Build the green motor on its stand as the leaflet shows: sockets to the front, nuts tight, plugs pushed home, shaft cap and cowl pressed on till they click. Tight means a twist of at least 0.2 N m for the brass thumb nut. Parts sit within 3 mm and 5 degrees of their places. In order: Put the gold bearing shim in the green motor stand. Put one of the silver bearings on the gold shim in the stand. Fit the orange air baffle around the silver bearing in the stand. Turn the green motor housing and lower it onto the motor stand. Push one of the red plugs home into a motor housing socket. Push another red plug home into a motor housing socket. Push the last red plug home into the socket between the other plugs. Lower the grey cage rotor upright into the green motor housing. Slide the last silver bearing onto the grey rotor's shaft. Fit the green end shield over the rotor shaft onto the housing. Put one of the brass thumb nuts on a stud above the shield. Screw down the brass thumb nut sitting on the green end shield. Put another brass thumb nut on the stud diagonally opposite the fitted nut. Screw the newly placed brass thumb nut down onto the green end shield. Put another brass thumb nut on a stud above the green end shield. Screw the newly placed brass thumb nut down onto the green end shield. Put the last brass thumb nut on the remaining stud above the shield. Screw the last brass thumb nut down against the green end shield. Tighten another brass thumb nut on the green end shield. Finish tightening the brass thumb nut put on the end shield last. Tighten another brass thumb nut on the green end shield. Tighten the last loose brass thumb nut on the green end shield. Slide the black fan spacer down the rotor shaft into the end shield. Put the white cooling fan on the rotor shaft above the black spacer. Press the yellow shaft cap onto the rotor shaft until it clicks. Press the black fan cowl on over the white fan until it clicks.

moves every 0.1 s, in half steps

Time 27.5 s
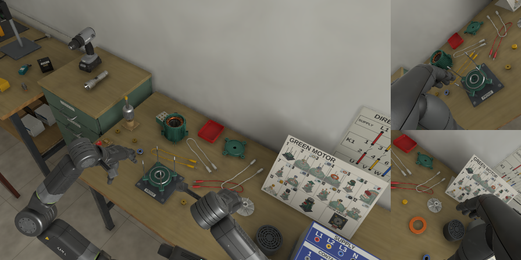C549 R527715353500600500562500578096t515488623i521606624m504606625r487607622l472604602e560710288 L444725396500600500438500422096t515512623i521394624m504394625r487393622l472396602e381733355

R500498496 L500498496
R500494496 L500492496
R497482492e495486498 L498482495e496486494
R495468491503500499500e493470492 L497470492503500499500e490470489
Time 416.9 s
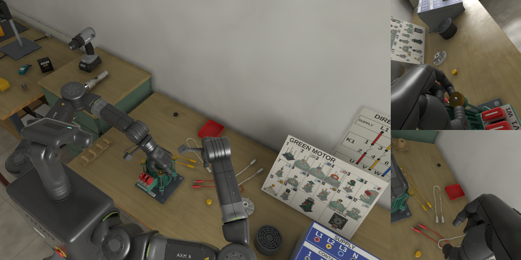C549 R519720406500600500500500600020t515522624i515571625m507544574r490540566l479539560e533698310 L476764420501600500410500543007t521469606i518438608m506455563r490457556l478458551e388708471

L496498498500498500500
hold
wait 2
Lt499477485i506526481
hold
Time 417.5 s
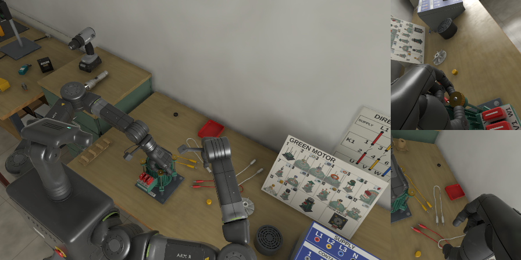C549 R519720406500600500500500600020t515522624i515571625m507544574r490540566l479539560e533698310 L476764420500600500409500542007t520469606i518438608m506455563r490457556l478458551e388708471

hold
hold
L498498499501510498500
L498498499501520498500
L498498499500524500500
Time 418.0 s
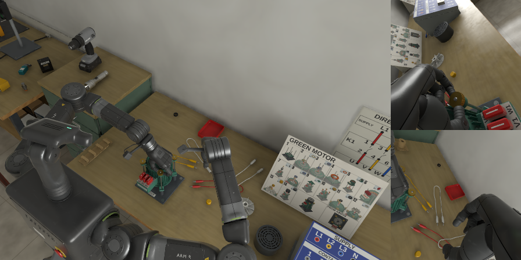C549 R518720406500600500500500600020t515522624i515571625m507544574r490540566l479539560e533698310 L476764420501600501413500549007t520469606i518438608m506455563r490457556l478458551e388709471

L496498498500524500500
hold
L496500498t498477485
hold
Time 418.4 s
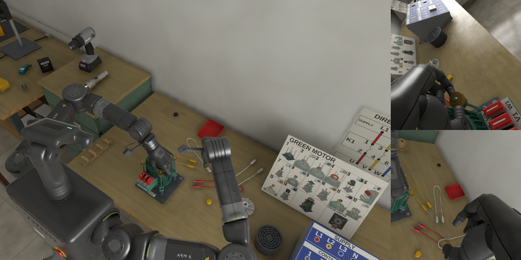C549 R519720406500600500500500600020t515522624i515571625m507544574r490540566l479539560e533698310 L476764420500600501417499556007t520468606i518438608m506455563r490457556l478458551e389710471

hold
Lt499483490i505521487
Lt499494497i502508497
Lt500501500i500501500
Li500499500
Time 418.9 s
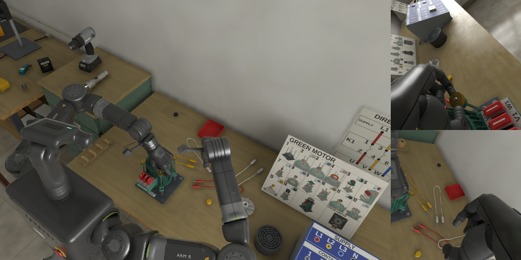C549 R518720406500600500500500600020t515522624i515571625m507544574r490540566l479539560e533698310 L476764420500600501417500556009t520469607i517436610m506455563r490457556l478458551e389710471

L497500501498502499500t500502500i500499499
Lt500503500i500499499
Lt500506501i500495499m500500502r500501501l500501501
Lt497510501i499492498m500501506r500501502
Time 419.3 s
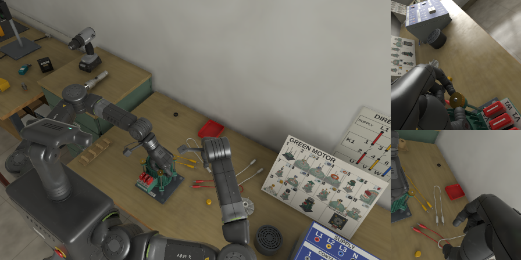C549 R519720406500600500500500600020t515522624i515571625m507544574r490540566l479539560e533698310 L476764419500600500418500557014t520473606i517432609m506455564r490458556l478459551e389711471

Lt496511502i499494499r500502506l501502505
Lt495510500m500500506r500501504l501501503
Li500501500m500500506r500501507l500501503
Lt495507501i500501500m500500505l501502503
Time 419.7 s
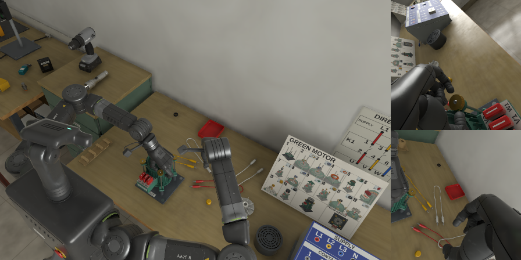C549 R519720406500600500500500600020t515522624i515571625m507544574r490540566l479539560e533698310 L476764419500600500418500557021t518478606i517428608m506456572r490459563l478460555e389711471

Lr500501504
L497504507r500500502l501501502
Lm500500501l500500501
Lt497506500l500499501
hold
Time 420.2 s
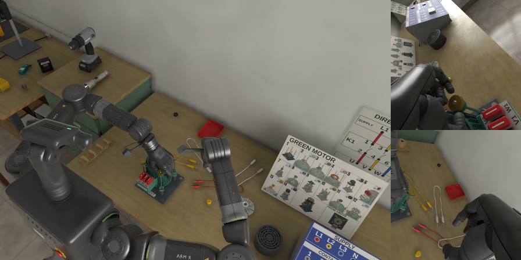C549 R518720406500600500500500600020t515522624i515571625m507544574r490540566l479539560e533698310 L476764418500600500418500557021t517479606i517428608m506456574r490460566l479461559e389710471

Lt498506500l500499501
hold
hold
Lt498506500
Lt499506500
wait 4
L496504509501468498500t499506499
